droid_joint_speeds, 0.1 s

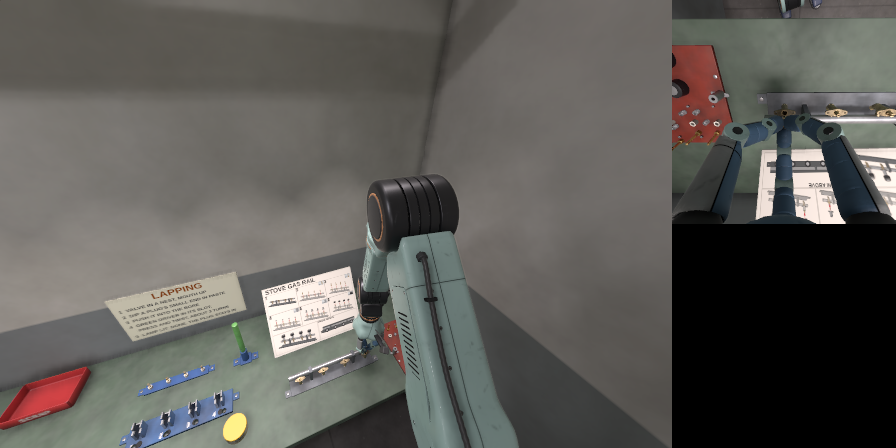R joints 32 28 126 10 20 -82, 316 -208 95, 0 0 -100, 76 65 0, 1, tips 0 -9 146, 8 3 146, -7 4 146. Torso joints 288. Base. Camera 41 152 800, 67 -56 -49, -64 -77 0

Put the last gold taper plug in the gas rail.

[0.00, 0.06, 0.00, 0.03, -0.06, -0.03, 1.00, 0.000, 0.000, 0.000, 0.000, 0.000, 0.000, 0.000, 0.000, 0.000, 0.000, 0.000, 0.000, 0.00]
